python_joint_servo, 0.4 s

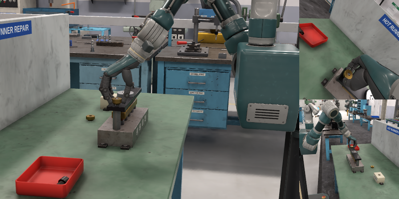R joints 151 18 -138 125 86 -37 90, 459 8 145, -1 1 -100, 98 21 0, 24, tips 16 28 124, 21 67 125, 3 67 125, -12 62 122, -28 64 110. Torso joints 573. Base. Camera 172 1201 450, 15 -96 -24, -99 -16 2
arm.servo_j([2.628, 0.307, -2.413, 2.185, 1.509, -0.637, 1.570])
arm.gripper.move(0.024)
arm.move_thumb(0.016, 0.028, 0.124)
arm.move_index(0.021, 0.067, 0.125)
arm.move_middle(0.003, 0.067, 0.125)
arm.move_ring(-0.012, 0.062, 0.122)
arm.move_little(-0.028, 0.064, 0.110)
torso.move(0.573)
base.move(0.000, 0.000, 0.000)

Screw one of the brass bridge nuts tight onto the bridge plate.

arm.servo_j([2.409, 0.180, -2.142, 1.990, 1.721, -1.359, 2.248])
arm.gripper.move(0.009)
arm.move_thumb(0.017, 0.047, 0.118)
arm.move_index(0.020, 0.055, 0.122)
arm.move_middle(0.004, 0.062, 0.123)
arm.move_little(-0.027, 0.065, 0.110)
